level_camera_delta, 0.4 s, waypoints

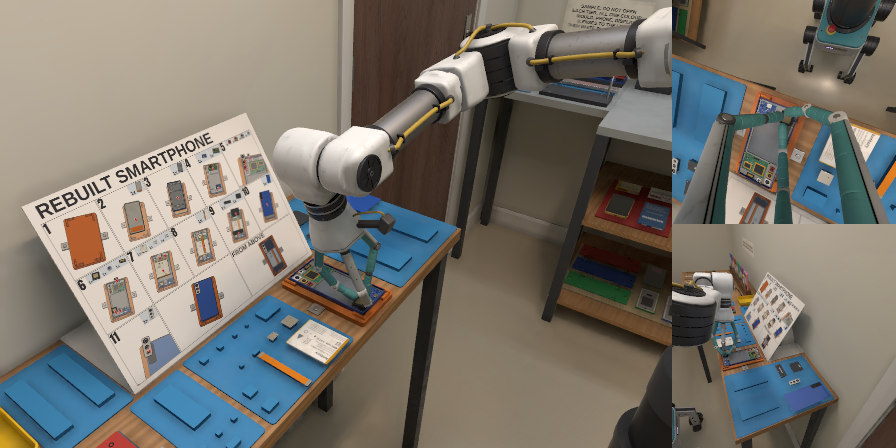R 49 579 674, 28 95 15, -69 31 -65, 10, tips 0 -7 196, 12 0 198, -14 6 199. Base. Camera 612, 1 54 84, 100 -1 0

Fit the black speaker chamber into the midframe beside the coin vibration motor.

R499506499500501500490t500500500i490501497m511496496 B500500500
